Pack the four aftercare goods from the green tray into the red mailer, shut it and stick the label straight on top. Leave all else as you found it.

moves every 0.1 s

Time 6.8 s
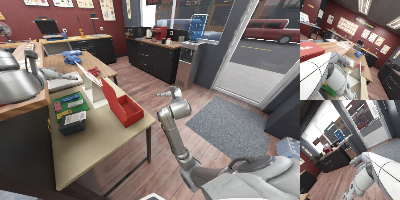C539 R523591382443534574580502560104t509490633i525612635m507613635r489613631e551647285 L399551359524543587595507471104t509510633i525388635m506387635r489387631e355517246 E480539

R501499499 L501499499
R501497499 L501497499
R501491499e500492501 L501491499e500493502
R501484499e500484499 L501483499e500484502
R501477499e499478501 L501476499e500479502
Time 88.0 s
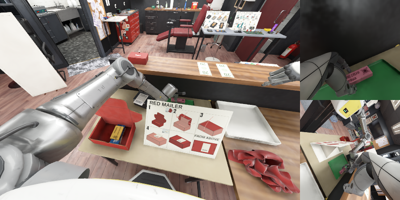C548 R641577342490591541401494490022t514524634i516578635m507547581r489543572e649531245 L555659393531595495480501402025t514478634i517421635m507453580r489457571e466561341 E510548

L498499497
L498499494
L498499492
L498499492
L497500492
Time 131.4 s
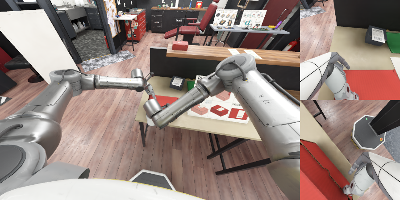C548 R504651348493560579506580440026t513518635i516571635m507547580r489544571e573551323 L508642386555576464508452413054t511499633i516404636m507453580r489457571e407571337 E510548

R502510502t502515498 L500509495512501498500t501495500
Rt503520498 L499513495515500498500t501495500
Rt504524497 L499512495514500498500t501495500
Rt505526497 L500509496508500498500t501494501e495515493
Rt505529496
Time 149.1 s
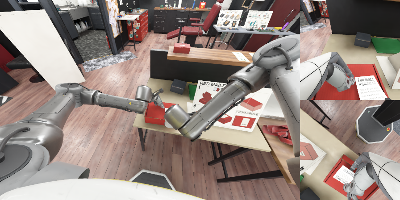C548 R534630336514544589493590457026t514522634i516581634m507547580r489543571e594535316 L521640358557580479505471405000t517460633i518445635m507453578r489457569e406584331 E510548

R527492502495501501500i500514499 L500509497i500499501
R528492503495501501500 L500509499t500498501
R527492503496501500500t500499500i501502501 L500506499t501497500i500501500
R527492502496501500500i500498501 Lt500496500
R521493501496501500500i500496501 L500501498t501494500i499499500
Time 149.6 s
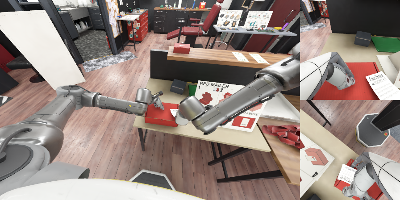C548 R549626338515551585491586450039t513516634i516595634m507547580r489543571e609527307 L521642358557579479505471404000t517459635i519446635m507453581r489457571e406587331 E510548

R511496501i500494501 L500495498
Ri500494501 L499490493t500495498i500504499m500500498r500500499
R499499500500500500500i500495501 L497488486t501495498m500500496r500500497
Ri500496500 L496493479
Ri500497500 L496500476m500500497r500500497e496505496
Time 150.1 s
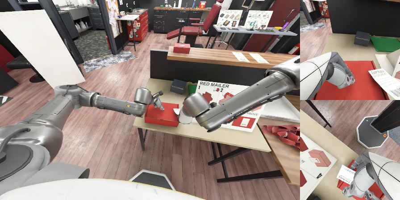C548 R551625338515553583491585448035t513516634i516587636m507547580r489543571e611524305 L520639353557580479505471405000t517457635i518445636m507453577r489457569e404586330 E510548

L497506481m500500497r500499497e497506496
L499509490e499506497
R500500499 L500510497m500500498r500499498
L500509499t501496499
L500505499i501504499
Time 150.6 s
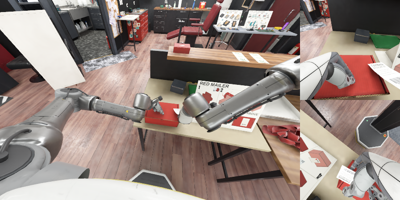C548 R551625338515553583491585448034t513516634i516585636m507547580r489543571e611524305 L519642348557579479505471405000t517458635i518446635m507453574r489456566e403589328 E510548

L500505498t501496498i501501499
Li500499500m500500501r500500501
Lt501497499i500498501m500500503r500500502
Ri500501500 Lt501494498i499498500r500501503
Lr500500502
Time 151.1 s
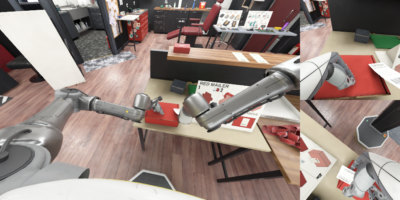C548 R551625338515553583491585448034t513516634i516585636m507547580r489543571e611524305 L519643349557579479505471404000t517460635i519447635m507453576r489456567e403589328 E510548

Lt501493498i500500499m500500499r501500500
L501498497i500501500m500500498r500500498
L501488497t501495499r500500498
L498478500t500499499i500499500
L492472503t498512501i499487502m500500502r500500502e492477506
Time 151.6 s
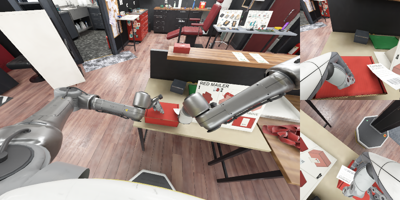C548 R551625338515553583491585448034t513516634i516585636m507547580r489543571e611524305 L519638348557580478505470405000t517457634i518444636m507453575r489456566e403587329 E510548

L482473508t496525500i498474501m500500505r500501504
L471476514t495527500i498472500m500500505r500501505
L463479517t497518499i499479499m500500502
L460480518i499490499m500500501e466469488
L461480518e468467487
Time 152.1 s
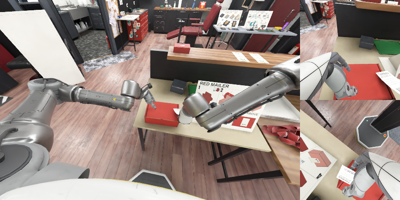C548 R551625338515553583491585448034t513516634i516585636m507547580r489543571e611524305 L504626356557580478505471405035t513485634i516413636m507453579r489457571e389572326 E510548

L461480519e470468485
L461481519i500501500e473469484
L461480519
L461480518t500499501
Ri501501499 L461480518t500499500
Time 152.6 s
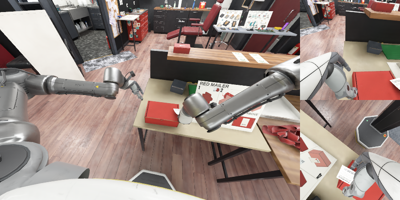C548 R551626338515553583491585448034t513516634i516585636m507547580r489543571e611525305 L483617366557579478505470405036t513485634i516414636m507453580r489457571e374556317 E510548

L470484514
L485491507t500499500
hold
hold
Ri499499501
